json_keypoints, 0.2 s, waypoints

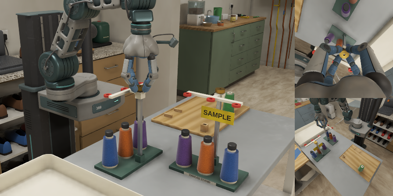R 521 -191 1084, 0 1 -100, -22 -98 -1, 23, tips 0 -19 157, 21 0 157, 0 23 157, -21 0 158. Base. Camera 1130 -1015 1398, -55 77 -33, 81 58 1
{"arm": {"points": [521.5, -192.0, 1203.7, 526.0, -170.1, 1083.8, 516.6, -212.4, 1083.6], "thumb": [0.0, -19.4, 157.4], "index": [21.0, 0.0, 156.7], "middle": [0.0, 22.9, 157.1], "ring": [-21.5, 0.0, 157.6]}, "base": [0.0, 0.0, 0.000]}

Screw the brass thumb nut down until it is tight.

{"arm": {"points": [522.2, -194.1, 1203.7, 531.2, -183.6, 1083.7, 512.0, -204.6, 1083.7], "thumb": [0.0, -7.1, 151.4], "index": [4.2, 0.0, 148.0], "middle": [0.0, 4.7, 148.3], "ring": [-2.6, 0.0, 148.4]}}
